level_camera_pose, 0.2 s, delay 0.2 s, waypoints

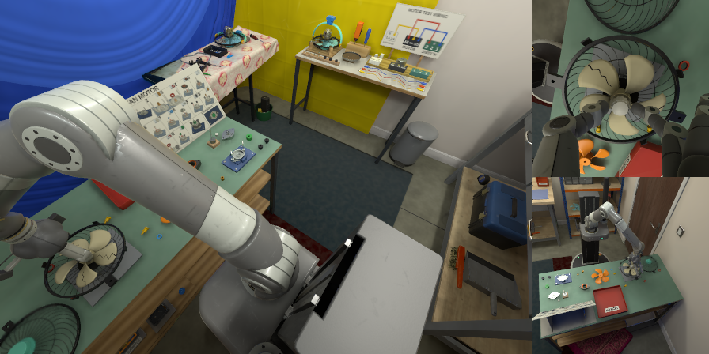R -579 649 181, 0 100 0, -95 1 30, 37, tips 0 -31 175, 30 125 157, 0 29 178, -30 125 157. Base. Camera 776, 0 81 59, 100 0 0
R355662295500600500405501530037t500500500i500500500m500500500r500500500 B500500500

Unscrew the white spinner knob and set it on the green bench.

R355662295501600500462500592036i500499500m500499500 B500500501
